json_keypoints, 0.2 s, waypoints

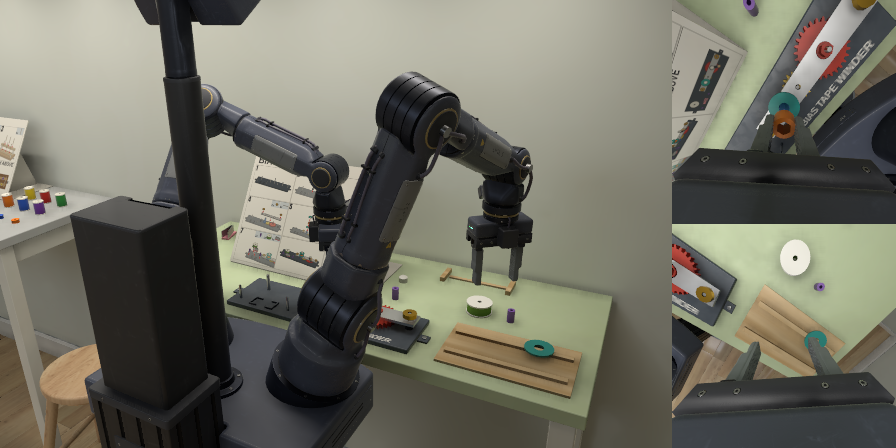R 356 -382 152, 0 0 -100, 65 -76 0, 65. L 316 -41 104, 0 0 -100, -88 -48 0, 26. Base. Camera -662 -608 663, 81 46 -37, 48 -87 -2
{"right": {"points": [355.8, -382.6, 272.2, 328.3, -349.9, 152.3, 383.3, -414.7, 152.1]}, "left": {"points": [316.3, -40.6, 224.1, 295.9, -51.9, 104.1, 336.5, -29.5, 104.1]}, "base": [0.0, 0.0, 0.000]}

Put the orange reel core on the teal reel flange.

{"right": {"points": [355.9, -382.6, 272.3, 328.3, -350.0, 152.3, 383.3, -414.8, 152.2]}, "left": {"points": [316.2, -40.2, 212.9, 299.5, -49.5, 92.9, 333.0, -31.1, 92.9]}, "base": [0.2, -0.3, 0.000]}
